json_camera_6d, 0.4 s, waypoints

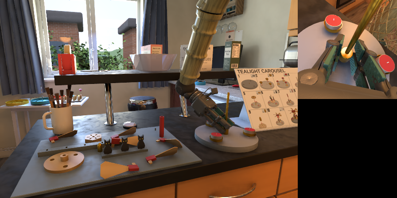R 298 104 734, 60 69 -41, -68 16 -72, 25. Base. Camera 311, 0 -98 -21
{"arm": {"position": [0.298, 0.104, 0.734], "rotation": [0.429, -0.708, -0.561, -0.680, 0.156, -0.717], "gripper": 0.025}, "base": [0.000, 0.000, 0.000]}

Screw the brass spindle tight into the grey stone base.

{"arm": {"position": [0.298, 0.105, 0.732], "rotation": [0.422, -0.713, -0.560, -0.684, 0.155, -0.713], "gripper": 0.036}, "base": [0.000, 0.000, 0.000]}
